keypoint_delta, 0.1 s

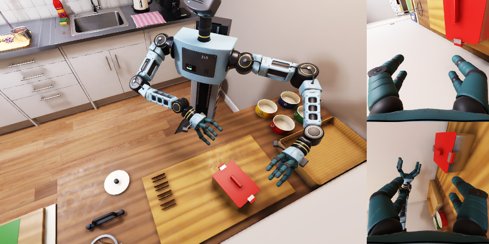R 137 693 457, 70 24 -67, -17 97 17, 90, tips 19 -53 131, 19 53 131, -19 53 131, -19 -53 131. L 342 659 254, -72 34 -60, 42 91 1, 90, tips 18 53 131, 19 -53 131, -19 -53 131, -19 52 131. Base. Camera 1706, 0 79 62, 100 1 0

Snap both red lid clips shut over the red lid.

R493484508500495500499504502t500500500i500500500m500500500r500500500 L503482516501504501497496500t500500500i500500500m500500500r500500500 B500500500
